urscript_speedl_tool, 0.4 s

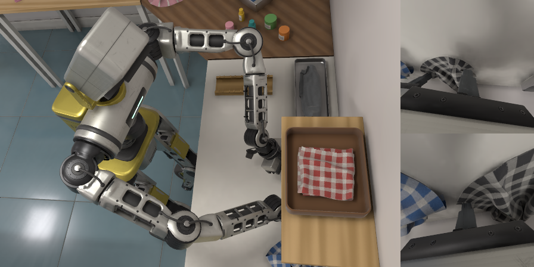R 164 1205 275, 61 79 -5, 7 0 100, 0. L 108 1184 449, 53 81 -26, 45 -1 89, 0. Base. Camera 1222, -15 88 46, 98 17 0

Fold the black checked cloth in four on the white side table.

speedl(in_tool([0.000, 0.000, 0.000, 0.00, 0.00, 0.00]), a=5) # right
rq_move(250) # right
speedl(in_tool([-0.012, -0.005, 0.060, 0.10, 0.00, 0.12]), a=5) # left
rq_move(255) # left
set_base([0.000, 0.000, 0.000])
